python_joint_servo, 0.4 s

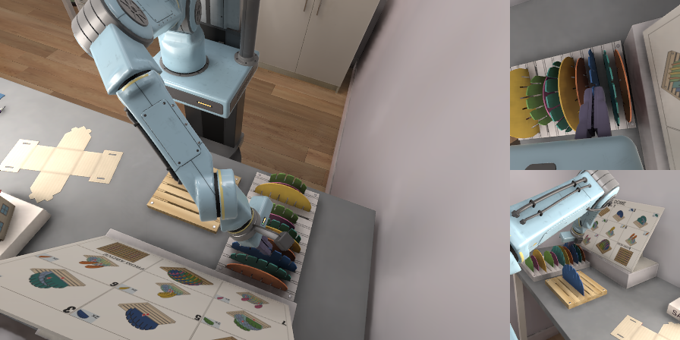R joints -11 66 46 74 -29 35 124, 582 468 886, 0 59 -81, 100 -1 0, 1. Torso joints 533. Camera 779 448 1447, -56 -10 -82, -33 94 11
arm.servo_j([-0.198, 1.159, 0.807, 1.296, -0.506, 0.603, 2.168])
arm.gripper.move(0.001)
torso.move(0.533)

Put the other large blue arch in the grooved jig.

arm.servo_j([-0.193, 1.126, 0.813, 1.301, -0.496, 0.629, 2.161])
arm.gripper.move(0.000)
